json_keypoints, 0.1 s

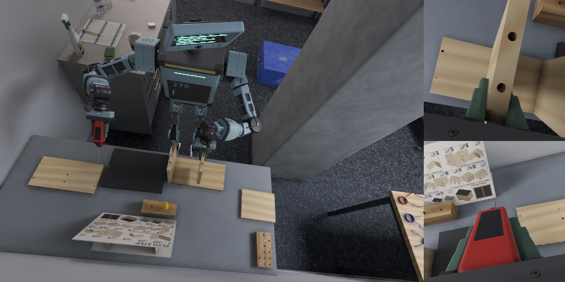R 494 -398 1121, 76 0 -65, 0 -100 0, 42. L 496 130 1004, 38 0 -92, -4 -100 -2, 18. Base. Camera 973 49 2058, -49 10 -87, -6 99 15
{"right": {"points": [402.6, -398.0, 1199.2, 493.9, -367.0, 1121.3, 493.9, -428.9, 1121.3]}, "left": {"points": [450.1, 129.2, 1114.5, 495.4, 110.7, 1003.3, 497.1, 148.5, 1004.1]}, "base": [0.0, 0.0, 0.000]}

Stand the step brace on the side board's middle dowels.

{"right": {"points": [401.6, -397.2, 1200.6, 493.0, -371.3, 1122.8, 493.0, -423.2, 1122.8]}, "left": {"points": [449.0, 129.4, 1107.2, 494.9, 118.9, 996.3, 495.8, 138.9, 996.6]}, "base": [0.1, 0.1, -0.001]}
